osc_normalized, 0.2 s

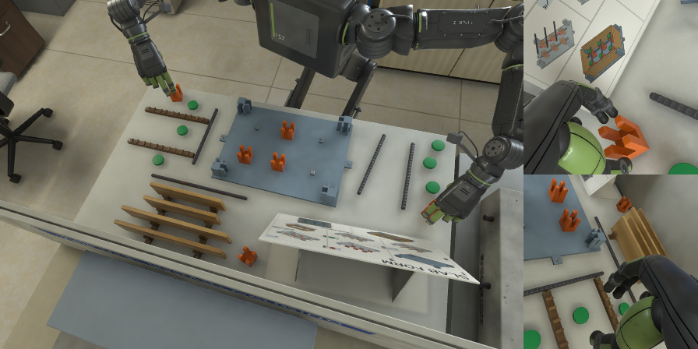R 403 -255 191, -1 1 -100, 49 87 0, 49, tips 15 15 124, 23 79 126, 7 79 125, -10 40 66, -21 39 59. L 261 578 48, 0 1 -100, -98 20 0, 51, tips 15 -14 124, 24 -80 125, 7 -80 125, -10 -40 66, -21 -39 59. Base. Camera 740 435 916, -31 -33 -89, -59 80 -9

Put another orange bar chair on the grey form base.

[0.000, 0.000, 0.000, 0.000, 0.000, 0.000, -0.02, 0.000, 0.000, 0.000, 0.000, 0.000, 0.000, 0.000, 0.000, 0.000, 0.000, 0.000, 0.000, 0.000, 0.000, 0.000, 0.001, 0.002, -0.100, 0.000, 0.000, 0.000, 0.11, -0.001, -0.033, 0.000, 0.001, 0.023, 0.000, -0.001, 0.023, 0.000, 0.000, 0.000, 0.000, 0.000, 0.000, 0.000, 0.000, 0.000, 0.000]
